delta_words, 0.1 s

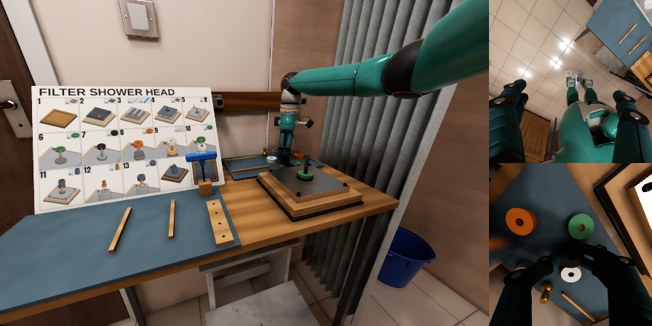R 146 210 605, -2 100 0, -27 -1 -96, 28, tips 0 -23 145, 12 23 147, -12 21 146. L -298 -138 -91, 5 100 6, 59 -7 81, 126, tips 0 75 145, 12 -74 147, -12 -74 147. Base. Head -52 22. Camera 251, 0 37 93, 100 0 0

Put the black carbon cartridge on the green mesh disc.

R right 3 up 21 near 32 tipaway 0 close 15t500509498i500492498m500495499 L right 1 B500500500
